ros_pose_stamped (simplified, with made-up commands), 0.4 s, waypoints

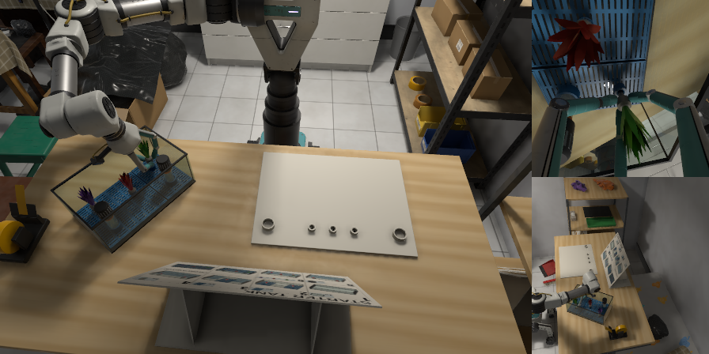R 503 -340 58, -36 2 -93, -83 -46 31, 16, tips 0 -11 199, 16 10 199, -11 7 199. Base. Camera 1092 98 795, -61 -10 -79, -14 99 -2
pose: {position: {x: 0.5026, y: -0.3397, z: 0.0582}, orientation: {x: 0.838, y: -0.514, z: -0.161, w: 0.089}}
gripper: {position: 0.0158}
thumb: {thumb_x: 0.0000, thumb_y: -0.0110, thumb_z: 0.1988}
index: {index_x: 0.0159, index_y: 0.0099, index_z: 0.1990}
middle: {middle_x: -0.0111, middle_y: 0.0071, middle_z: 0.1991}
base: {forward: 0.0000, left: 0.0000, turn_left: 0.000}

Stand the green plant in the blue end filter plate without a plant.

pose: {position: {x: 0.5027, y: -0.3394, z: 0.0462}, orientation: {x: 0.838, y: -0.514, z: -0.161, w: 0.089}}
gripper: {position: 0.0009}
thumb: {thumb_x: 0.0010, thumb_y: -0.0031, thumb_z: 0.1966}
index: {index_x: 0.0002, index_y: 0.0015, index_z: 0.1931}
middle: {middle_x: 0.0016, middle_y: 0.0024, middle_z: 0.1949}
base: {forward: 0.0000, left: -0.0002, turn_left: 0.000}
